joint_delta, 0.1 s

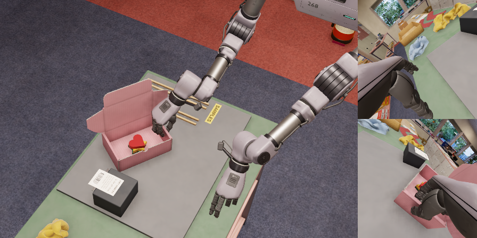R joints -6 13 89 -8 -51 36, 441 -402 72, 0 0 -100, 89 -46 0, 8, tips 15 35 125, 21 58 126, 5 57 126, -11 40 66, -27 37 60. L joints 53 -23 10 139 34 -138, 624 -90 107, 0 0 -100, -100 0 0, 96, tips 15 12 123, 26 -105 124, 5 -106 125, -11 -40 66, -27 -37 59. Torso joints 727. Base. Camera 1505 107 1595, -58 -25 -77, -45 89 6

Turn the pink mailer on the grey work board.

R500500500500500500492t500500499i500499500m500497500r500500499l500500499 L502500497499499502500t500500500r500501500l500500500 B500500500
